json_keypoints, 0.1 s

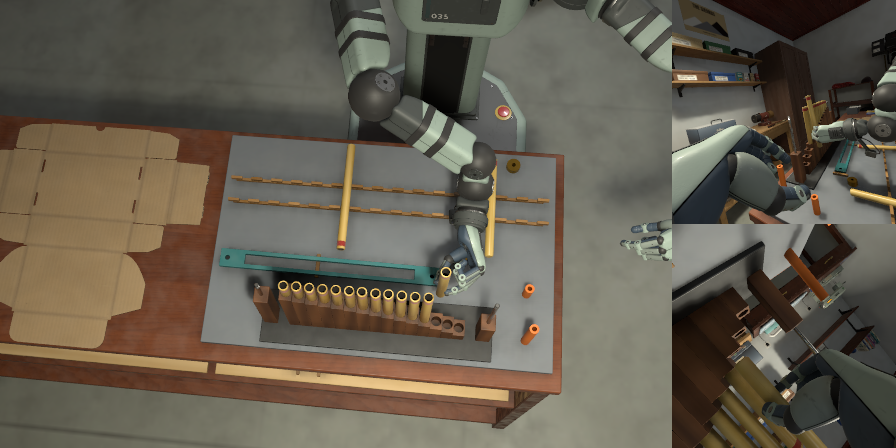R 648 9 165, 74 -67 -6, 67 74 -4, 6, tips 13 25 104, 13 51 105, 5 37 53, -9 36 47. L 546 332 225, -18 -75 -64, -75 53 -41, 19, tips 13 -17 104, 13 -62 105, 6 -37 62, -9 -34 56. Base. Camera 1066 -74 1664, -33 -8 -94, -10 99 -5
{"right": {"points": [559.4, 89.4, 171.9, 639.8, -0.4, 165.0, 657.1, 18.9, 164.0], "thumb": [12.7, 25.4, 104.1], "index": [13.0, 51.0, 105.0], "middle": [5.5, 37.0, 53.3], "ring": [-8.6, 35.6, 47.3]}, "left": {"points": [567.4, 421.3, 302.0, 531.5, 342.0, 217.1, 560.8, 321.3, 233.2], "thumb": [12.8, -17.2, 104.5], "index": [12.7, -61.7, 105.3], "middle": [5.5, -36.5, 62.2], "ring": [-8.6, -33.9, 55.5]}, "base": [0.0, 0.0, 0.000]}

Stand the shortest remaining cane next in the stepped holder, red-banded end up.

{"right": {"points": [582.6, 108.2, 168.9, 656.4, 13.1, 167.3, 671.1, 26.6, 167.2], "thumb": [13.5, 35.5, 100.9], "index": [13.9, 42.6, 102.3], "middle": [5.4, 37.0, 53.2], "ring": [-8.6, 35.6, 47.2]}, "left": {"points": [567.3, 421.7, 302.1, 531.4, 342.4, 217.2, 560.6, 321.7, 233.2], "thumb": [12.1, -16.8, 104.5], "index": [12.3, -61.5, 105.3], "middle": [5.5, -36.8, 61.5], "ring": [-8.6, -33.8, 54.9]}}
